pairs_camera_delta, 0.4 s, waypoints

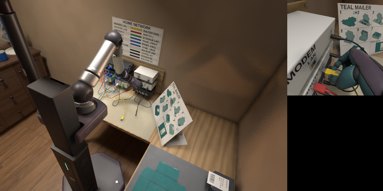R -37 -75 1409, 17 39 91, 89 34 -31, 3, tips 17 33 124, 17 58 125, 7 45 63, -10 43 56, -22 42 51. Base. Camera 997, 9 -76 -64

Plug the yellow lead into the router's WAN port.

position x=+2 y=-4 z=+4 rotation rx=-0.2 ry=+0.8 rz=+0.7 grip=-3 thumb thumb_x=+5 thumb_y=+33 thumb_z=-16 index index_x=+6 index_y=-32 index_z=-17 middle middle_x=+0 middle_y=+0 middle_z=+0 ring ring_x=+0 ring_y=-1 ring_z=+0 little little_x=+0 little_y=+0 little_z=+0 | base forward=+0 left=+0 turn_left=+0.0
